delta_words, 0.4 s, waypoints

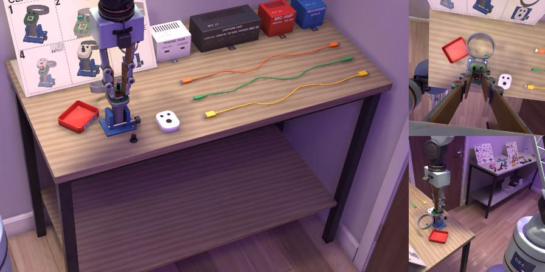R -149 1191 1440, 0 100 -1, 90 0 43, 28. Base. Camera 1342, 5 69 73, 100 -7 0

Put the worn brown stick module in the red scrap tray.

R left 1 down 3 tipaway 0 close 28 B500500500
